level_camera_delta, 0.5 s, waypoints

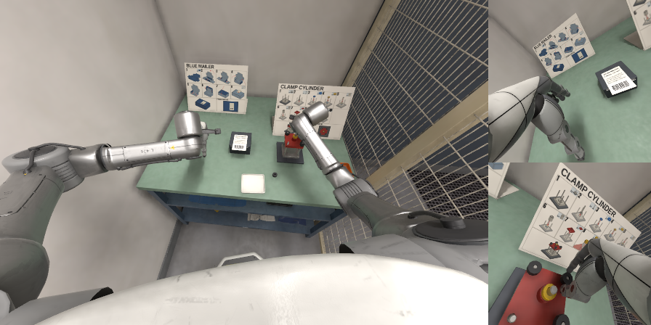R 307 617 635, 1 100 -1, 34 0 94, 15, tips 15 29 134, 17 73 135, 7 47 72, -11 44 64. L -173 547 493, 0 100 0, 16 0 -99, 104, tips 9 10 133, 25 -112 135, 6 -113 135, -11 -113 131. Base. Camera 756, 0 82 58, 100 0 0

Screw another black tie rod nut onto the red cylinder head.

R501501500499373501494t501503500i499496500m500500508r500500508 L501500501 B500500500
